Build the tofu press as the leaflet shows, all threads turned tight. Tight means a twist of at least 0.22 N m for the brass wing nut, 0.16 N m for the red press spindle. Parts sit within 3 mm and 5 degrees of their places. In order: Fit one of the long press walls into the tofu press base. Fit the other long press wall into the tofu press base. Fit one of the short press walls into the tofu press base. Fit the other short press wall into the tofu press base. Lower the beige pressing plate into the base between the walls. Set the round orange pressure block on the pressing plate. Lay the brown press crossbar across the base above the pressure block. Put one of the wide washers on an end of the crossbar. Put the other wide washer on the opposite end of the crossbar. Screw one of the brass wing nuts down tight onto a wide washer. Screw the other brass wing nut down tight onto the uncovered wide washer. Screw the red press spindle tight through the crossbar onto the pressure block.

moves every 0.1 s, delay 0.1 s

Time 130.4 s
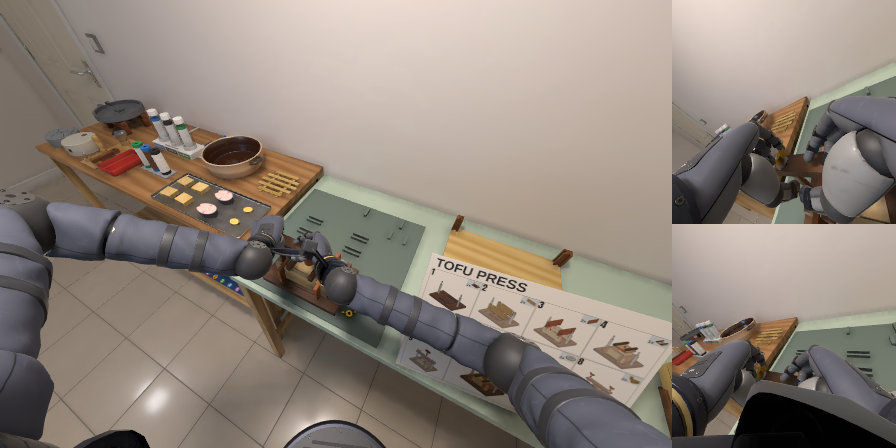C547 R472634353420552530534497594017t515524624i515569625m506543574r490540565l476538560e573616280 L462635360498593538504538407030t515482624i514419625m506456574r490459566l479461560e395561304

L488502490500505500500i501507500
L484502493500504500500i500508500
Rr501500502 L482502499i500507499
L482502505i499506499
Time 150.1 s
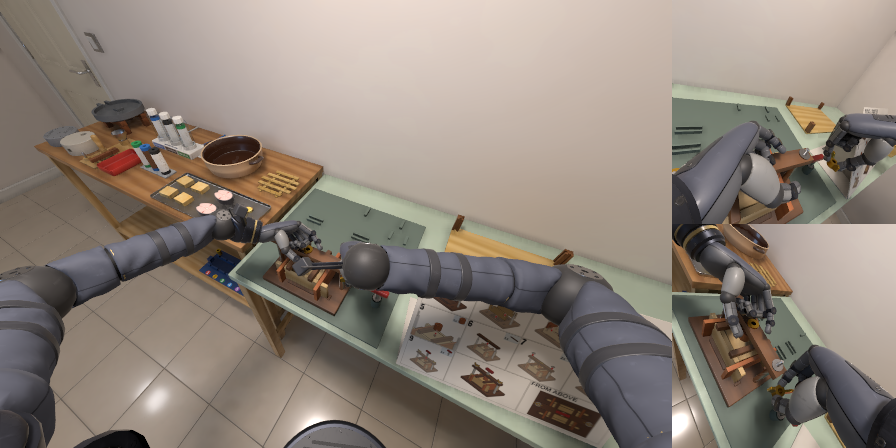C547 R507630330500600500491500600005t515531624i516558625m507544564r490541557l478541552e590588295 L484632346570550449441500419029t515484625i515423625m507456574r490460566l479461560e391586290

R496492516500471501500 L500510499
R496493516499471501500 L500513499
R496496515499471501500e509483502 L500514499
R497498515500472500500 L500515499
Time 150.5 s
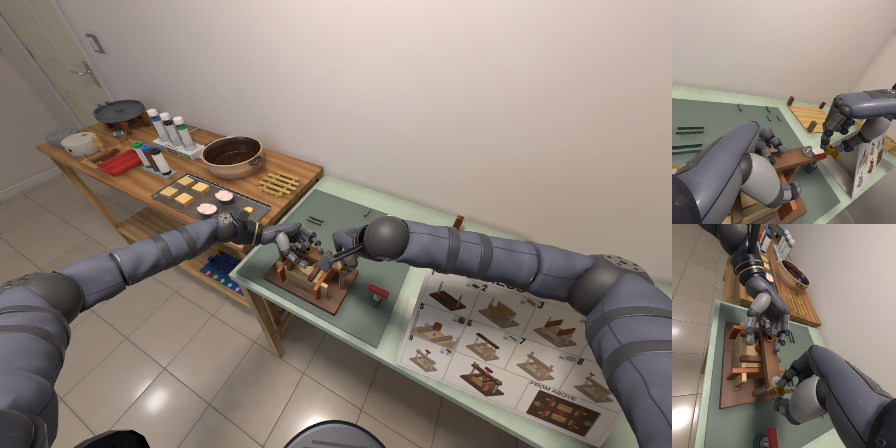C547 R505627337500600500449500586005t515531624i516558625m507545563r490543556l478541551e596581296 L484634347570552451442502419029t515484625i515423625m507456574r491460566l480461559e392589291

R497505514500479500500 L500515498
R497511514500488500500 Ll498499502
R498510510 Ll497499502
hold
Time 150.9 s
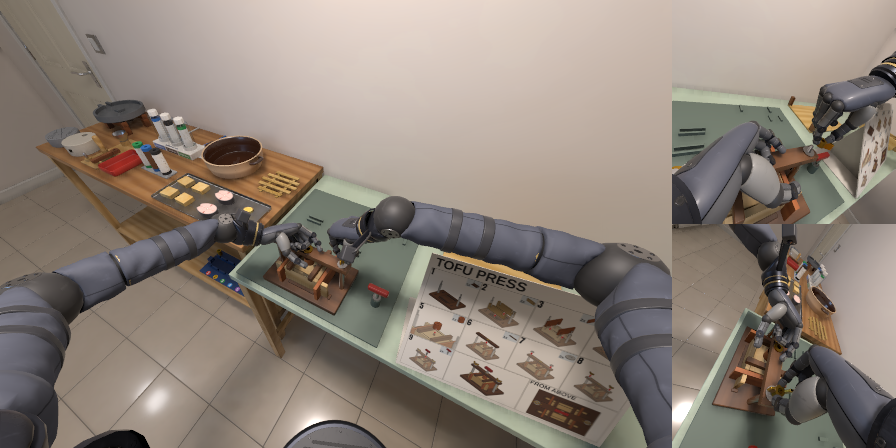C547 R504628342500600500426500567005t515531624i516558625m507545563r490543556l478541551e597577298 L484634348570554452442503419029t515484625i515423625m507456574r491460566l481462558e391589291

Ll496499502
Lr500499501l496499503
R500501503 Ll496498503
hold
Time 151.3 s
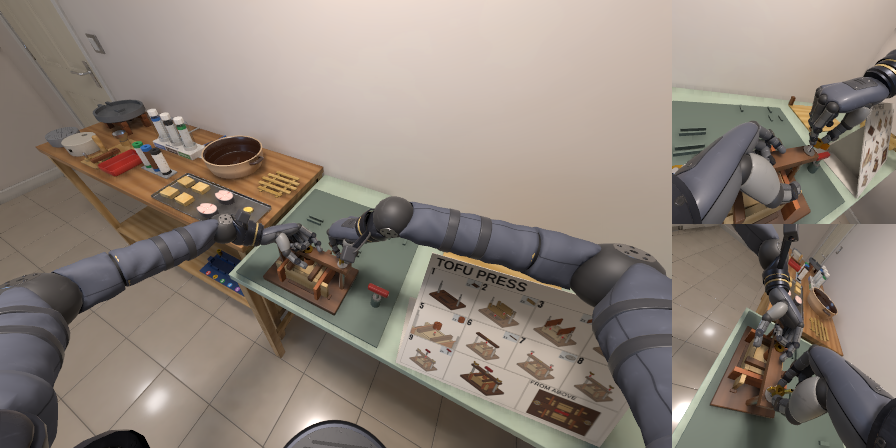C547 R504629343500600500425500566005t515531624i516558625m507545563r490543556l478541551e597578298 L483634348570554453442503418030t515484625i515423625m507456574r490460566l478461559e391589291

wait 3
Ll499500502
hold
R501502505 Ll500500502
hold
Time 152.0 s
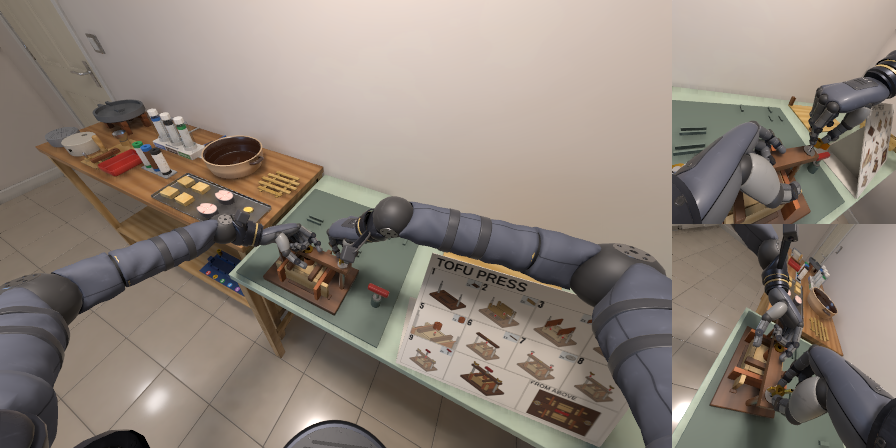C547 R504629343500600500425500566005t515531624i516558625m507545563r490543556l478541551e597578297 L483634348570553453442503418030t515484625i515423625m507456574r490460566l477461560e391589290

R500502504
Ll499499502
hold
hold
R501502504501503501500 Ll498500501
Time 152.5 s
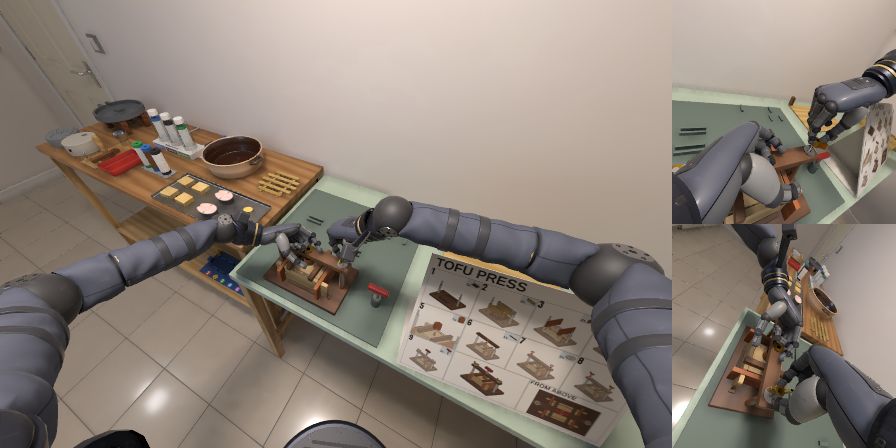C547 R504629344500600500425500566005t515531624i516558625m507545563r490543556l478541551e596578298 L483634348570553453442503418030t515484625i515423625m507456574r490460566l479461560e391589290

R501503505501506502500
Lr499500500
R500504503 Ll498500501
R500506503500500500500
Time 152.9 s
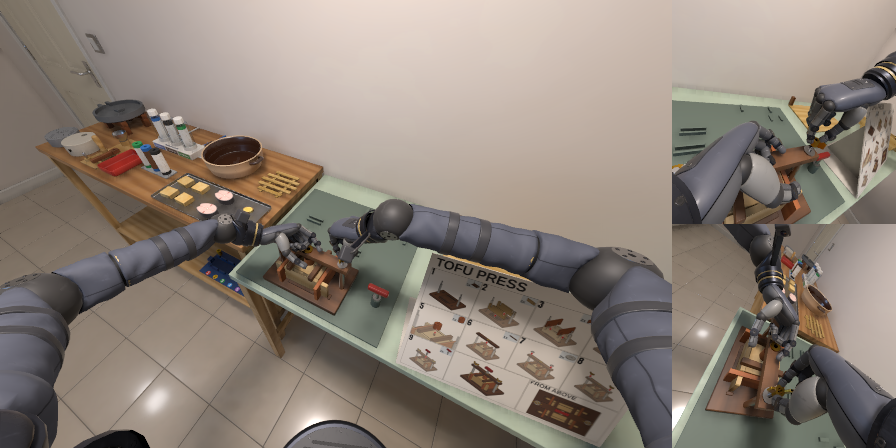C547 R504629344498600502429498570005t515531624i516558625m507545563r490543556l478541551e597579297 L483634348570553453442503418030t515484625i515423625m507456574r490460566l478461560e391589290

R500507502 Ll497500501
R500507502
R500506503 Lr501500500
R500506503 Ll497500501
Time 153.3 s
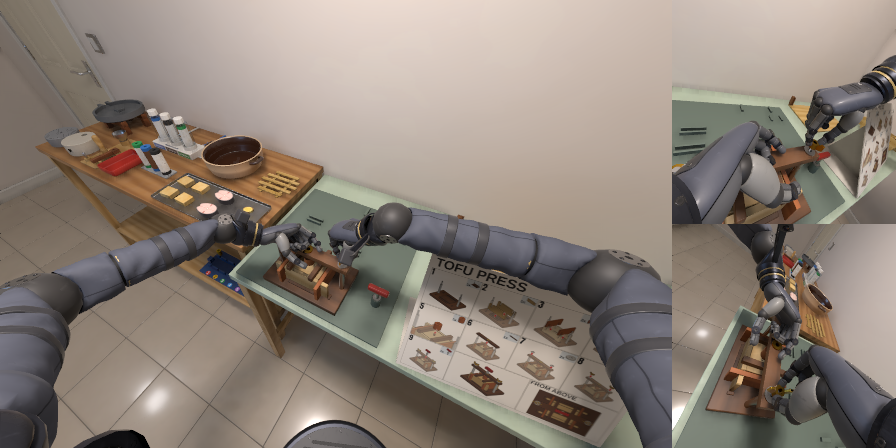C547 R504632344499600502429498570005t515531624i516558625m507545563r490543556l478541551e596581296 L483635348570553452442503418030t515484625i515423625m507456574r489460566l477462560e391589290

R500506502
R500505502
Lr501500501
hold
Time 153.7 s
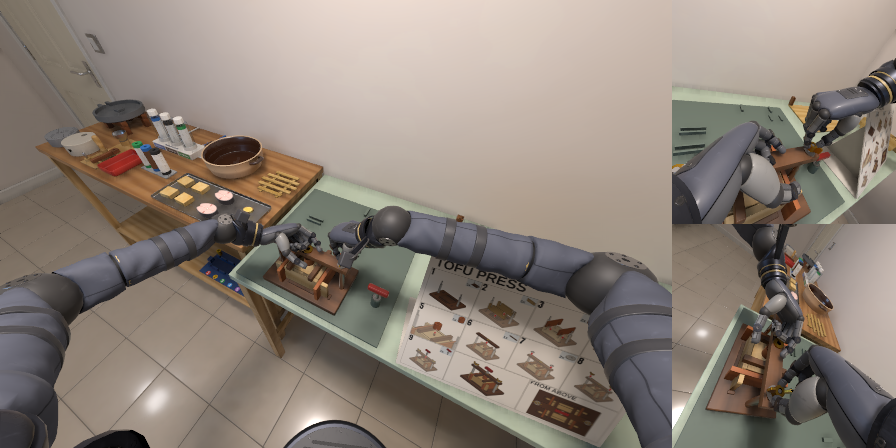C547 R504633344498600502429497570006t516530624i516557625m507545563r490543556l478541551e596581296 L483634348570553452442503418030t515484625i515423625m507456574r490460566l475462560e391589290

Rt503511497
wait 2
Rt501506499i501495499
R500502502t499500500i500501500
R501502501499500499500t500499500i500502500
R501503500498500499500t500497500i500503500
R501501500498500499500t500496500i499503500 Ll499500501
R502498501500501500500t500492500i499510500m500500502r500499502l500499501
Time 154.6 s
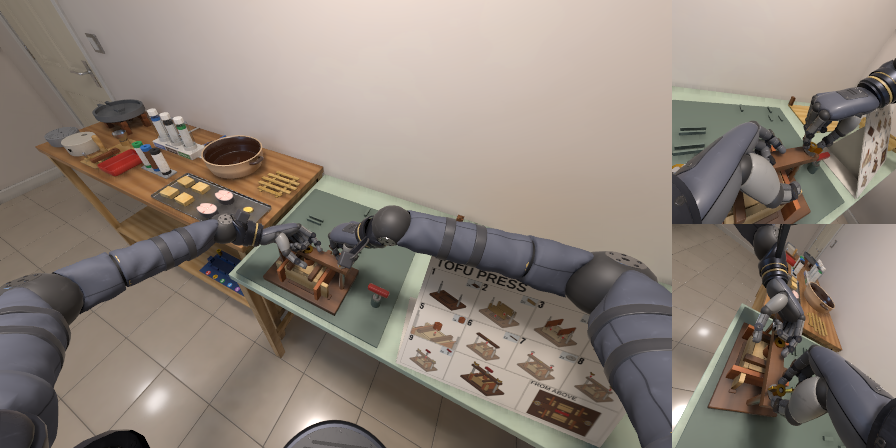C547 R504633344499600500429499570009t515528624i516561626m507545563r490543556l478541551e596581296 L483634348570553452442503418030t515484625i515423625m507456574r490460566l475462560e392589290

R506497501504501504500t500489500i499517499m500497504r500497503l501497503
R511499501508502508500t500493500i500514499m500499507r500498506l501498505 Lr500499500
R515502500510502510500i500507500m500500506r500499504l500499503
R516504499510502511500m500500506l500500502
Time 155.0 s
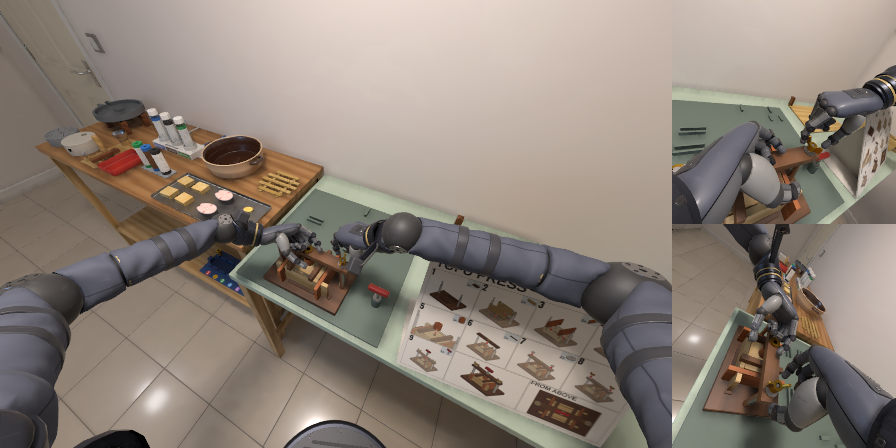C547 R507632343492599509431488571026t515519624i515576625m507543568r490540560l479539555e601583293 L483635348570553452442503419030t515484625i515423625m507456574r490460566l475462560e392589290

R516506496510502511500i500499500m499500505r500500502l500500502 Lr501500501
R516506491510502509500
R513506487509502507500i500497500r500500502
R507505485506502506500i500495500r500500502l501500502
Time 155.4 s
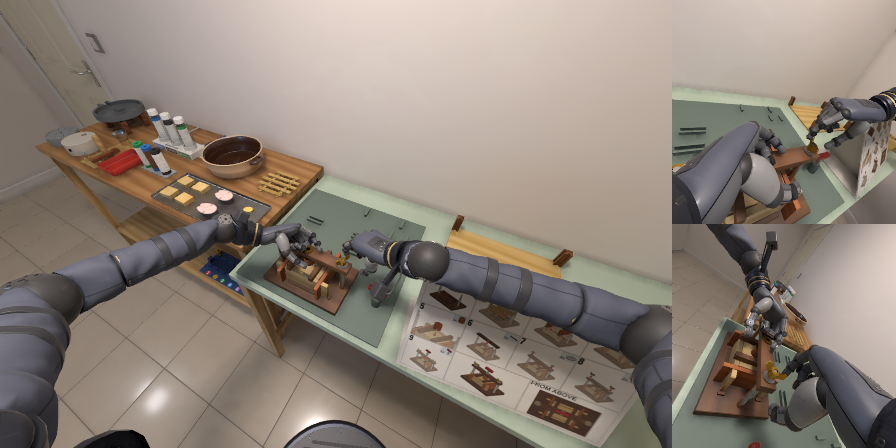C547 R513634340477594525437466570028t515518624i515579625m506543574r490541563l478539557e613592277 L483635348570553452442503419030t515484625i515423625m507456574r490460566l475462560e392589290

R500503486503503503500i500494500r500500502e505512484
R494502487501503501500r500500502 Ll499499501
R488502490500502500500i501494499r500500502l500500501
R484502493499502500500 Lr501500502
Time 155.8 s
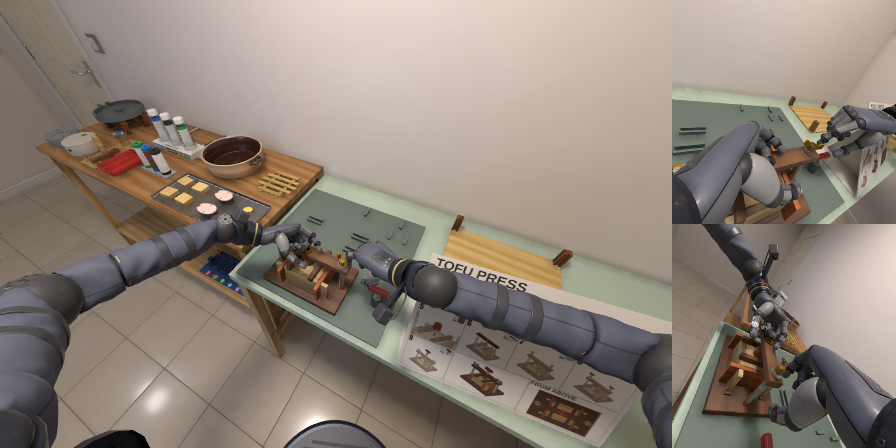C547 R512634335476592529440462571026t515518624i514576626m506543574r490541565l479539559e613596272 L483635348570553452442503418030t515484625i515423625m507456574r490460566l474462560e391589290

R483501499
R483501504500501500500i501498500
R485501510500502500500i501500501
R489501514499502500500i500502501
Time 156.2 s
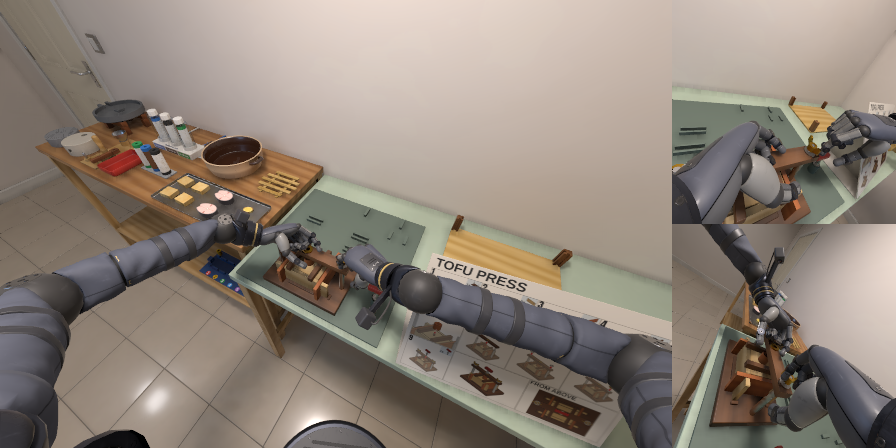C547 R506634334476592530442462572023t515518624i515571624m506543573r490541566l479539559e608600274 L483635348570553452442503418030t515484625i515423625m507456574r491460566l474462560e391589290

R495502517499502500500i500504501
R501502518500502500500
R507502516500503500500i499507501 Lr500500501
R511501513i499507500
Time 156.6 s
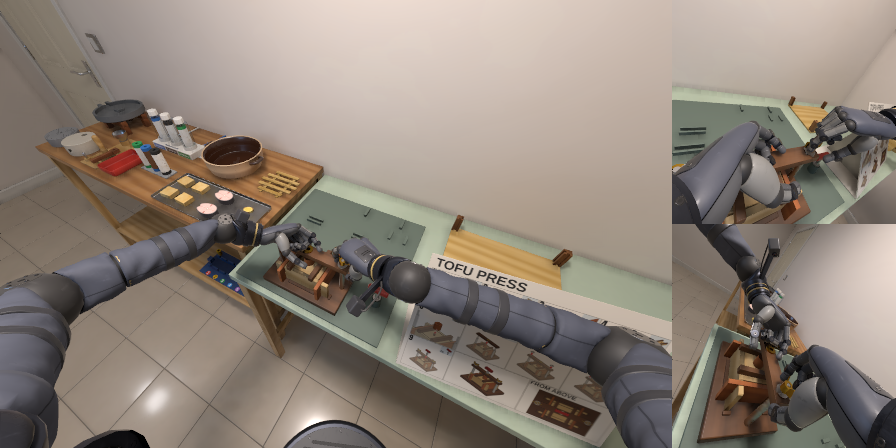C547 R505634340477593530445462574023t515519624i516571625m506543574r490541566l479539559e604601277 L483635348570553452442503418030t515484625i515423625m507456574r491460566l474462561e392589290

R515501509500503499500i498507500
R517501504 Ll499500500
R516502497500503500500
R513502491i499499500
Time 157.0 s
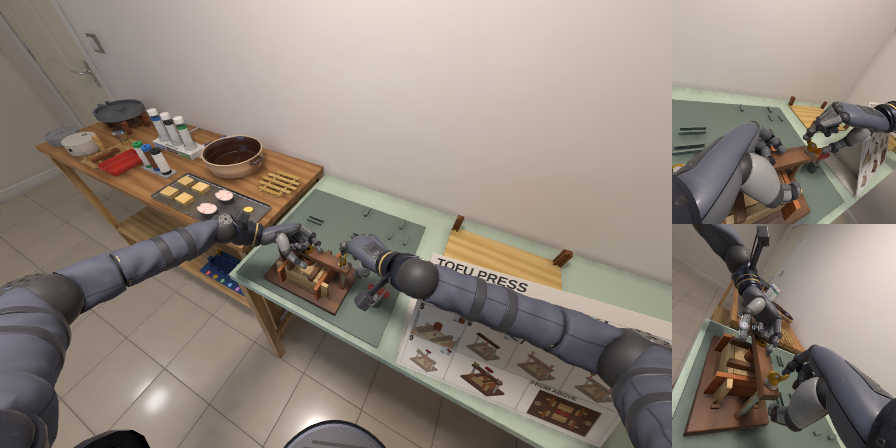C547 R510634342479593531447462576028t515519624i515580626m506543574r490541566l479539559e607600276 L484635348570553452442503419030t515484625i515423625m507456574r490460566l474462560e392589290

R508502488499502500500i500497500e508500490
R503501486499503500500i500495500e504502492 Lr501499501
R496502486i500493500e499507494
R491502487500502500500i501492500e495510497
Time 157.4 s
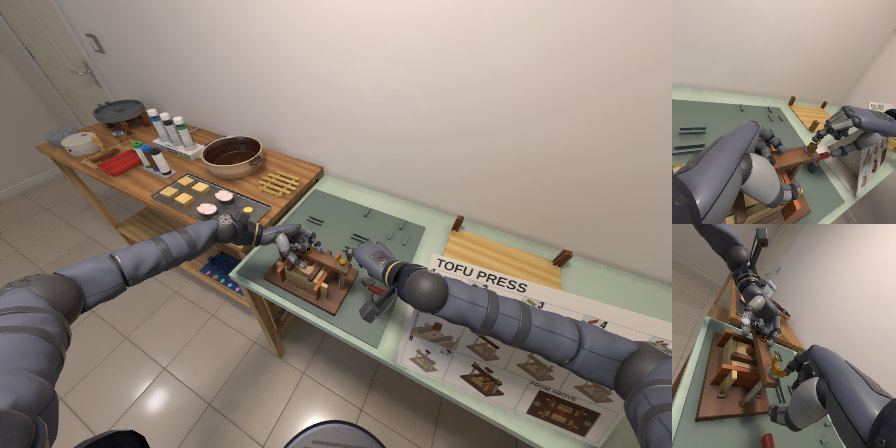C547 R513635336480593532450463578029t515518624i514581626m506543574r490541566l479539559e610601271 L483635348570553452442503419030t515484625i515423625m507456574r490460566l474462560e392589290

R487501491i501492499
R484501496i502493499
R482501502 Ll499499501
R484501507
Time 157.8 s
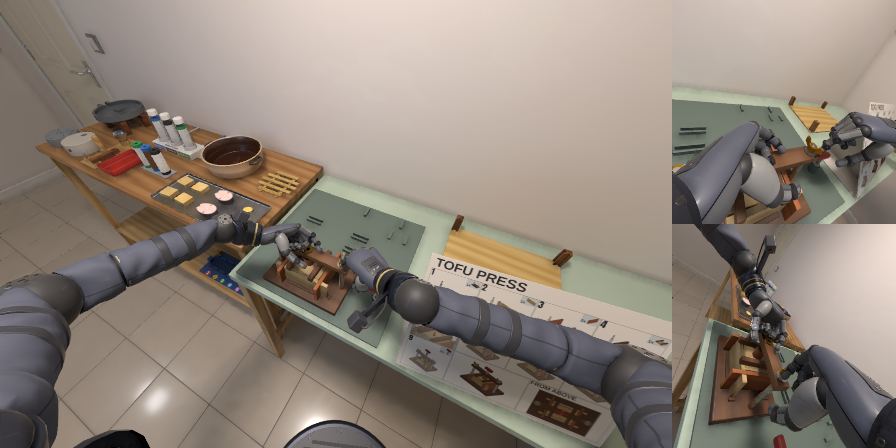C547 R508635333480593532451462579024t515518624i515573625m506543573r490541566l479539559e606604272 L483635348570553452442503418030t515484625i515423625m507456574r491460566l474462560e391589290

R488500511
R493501513i500502501
R497501512i500504501 Lr500500501
R499501510i499505501
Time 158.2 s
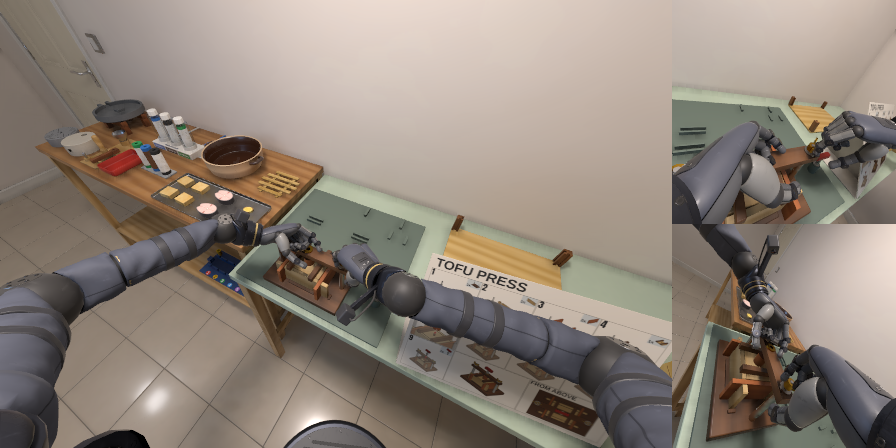C547 R504635336480593532451462579023t515518624i516569625m506543573r490541566l479539559e602606275 L483635348570553452442503418030t515484625i515423625m507456574r490459566l474462560e392589290

R500501507i499506501
Ri499507501 Ll498500501
Ri499507501 L502511497
R501501503i499507500
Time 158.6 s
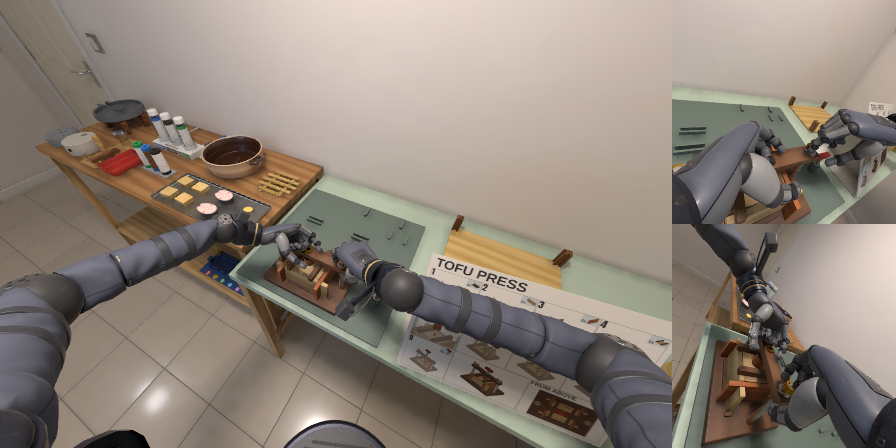C547 R503635338480593532451462579024t515519624i516573626m506543574r490541566l479539559e601605276 L483635348570553452442503419030t515484625i515423625m507456574r490460566l474462560e392589290

Lr501501501
hold
Ll498500502
Ri499503500
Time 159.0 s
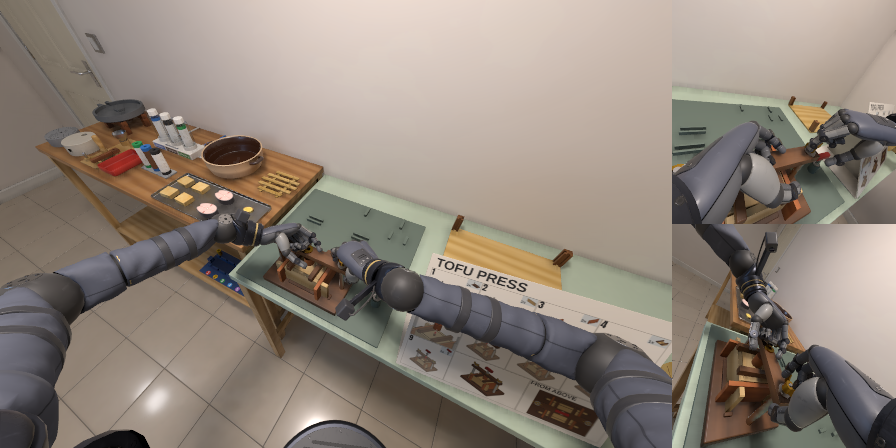C547 R503635338480593532451462579026t515519624i515576625m506543574r490541566l479539559e601605276 L483635348570553452442503419030t515484625i515423625m507456574r490460566l474462560e392589290

hold
R502501505i499502500
R504501509
R507501511 Lr501500501
